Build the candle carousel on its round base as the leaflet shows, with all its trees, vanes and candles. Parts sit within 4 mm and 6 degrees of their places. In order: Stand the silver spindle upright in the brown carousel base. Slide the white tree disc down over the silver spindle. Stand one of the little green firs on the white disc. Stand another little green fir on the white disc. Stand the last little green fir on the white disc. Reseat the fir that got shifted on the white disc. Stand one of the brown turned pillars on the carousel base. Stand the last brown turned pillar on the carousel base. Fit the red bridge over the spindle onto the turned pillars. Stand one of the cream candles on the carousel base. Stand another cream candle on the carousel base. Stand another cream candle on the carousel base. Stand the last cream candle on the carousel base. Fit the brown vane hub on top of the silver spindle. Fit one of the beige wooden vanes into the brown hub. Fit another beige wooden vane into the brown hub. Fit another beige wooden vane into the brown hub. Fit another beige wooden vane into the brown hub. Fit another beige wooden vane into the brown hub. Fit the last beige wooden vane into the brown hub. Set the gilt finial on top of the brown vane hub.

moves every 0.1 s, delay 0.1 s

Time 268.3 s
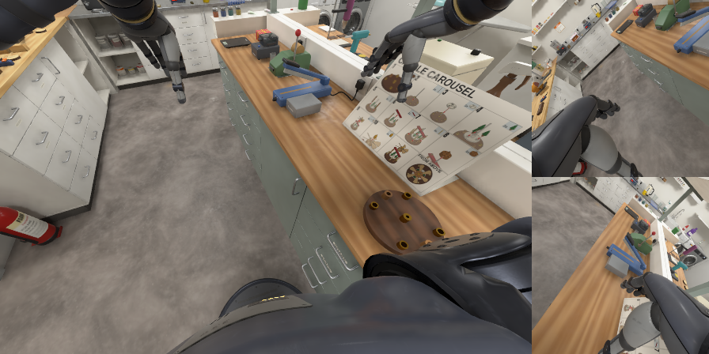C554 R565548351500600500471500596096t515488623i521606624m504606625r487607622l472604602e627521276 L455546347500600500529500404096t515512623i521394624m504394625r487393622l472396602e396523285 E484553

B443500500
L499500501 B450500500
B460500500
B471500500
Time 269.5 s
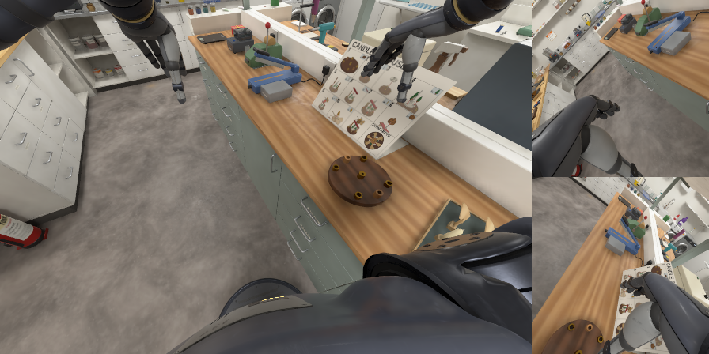C554 R565548351500600500471500596096t515488623i521606624m504606625r487607622l472604602e627521276 L455546347500600500529500404096t515512623i521394624m504394625r487393622l472396602e396523279 E484553

B500500434
R500500500 B500500428
L501499499 B500500425
B500500422
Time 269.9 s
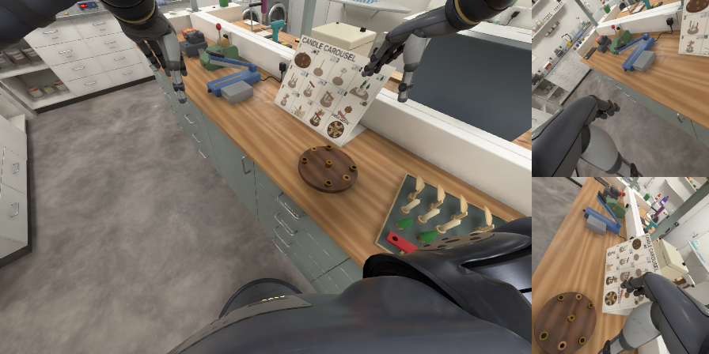C554 R565548351500600500471500596096t515488623i521606624m504606625r487607622l472604602e626522276 L455546347500600500529500404096t515512623i521394624m504394625r487393622l472396602e396523278 E484553

R501500499 B500500421
L500500500 B500500421
B500500424
B500500428
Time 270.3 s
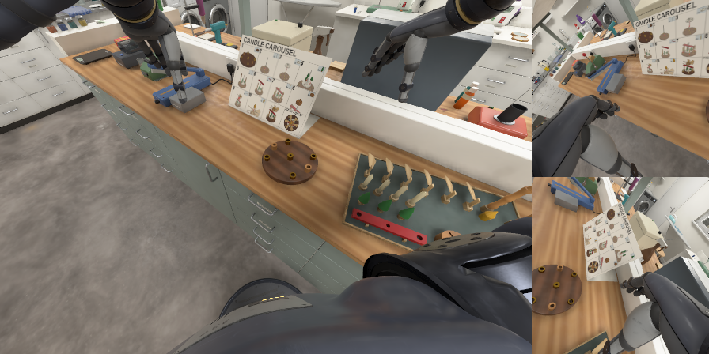C554 R565548351500600500471500596096t515488623i521606624m504606625r487607622l472604602e626522276 L455546347500600500529500404096t515512623i521394624m504394625r487393622l472396602e395523278 E484553

B500500434
B500500440
B500500449
R498500500 L498500499 B500500458
